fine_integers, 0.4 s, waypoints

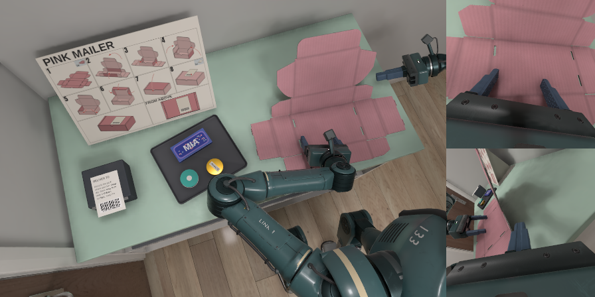R 573 -195 50, 20 90 -40, 81 -37 -45, 0. L 426 54 18, 69 -17 -70, -24 -97 0, 88. Base. Camera 188 422 958, 29 -7 -95, -25 -97 0
57253,-19533,5015,-18907,-8487,-8111,0,42608,5445,1809,27937,-3417,11729,8788,0,0,0

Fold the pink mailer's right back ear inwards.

56105,-15894,2233,-20051,-9190,-8006,0,42627,5429,532,28187,-3498,11387,8823,1,-5,-1
